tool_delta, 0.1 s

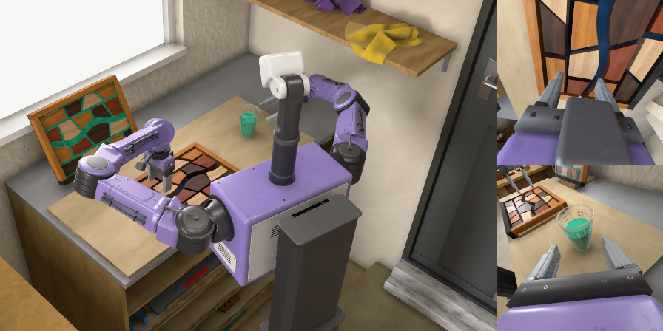R 137 1359 1870, -87 42 -26, -29 0 96, 80. L -216 1374 1490, -3 100 3, 73 4 -68, 63. Base. Camera 1457, 3 65 76, 100 -5 0

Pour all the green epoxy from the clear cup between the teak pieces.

R501500500500500500500 L435482496496501511500 B500500500
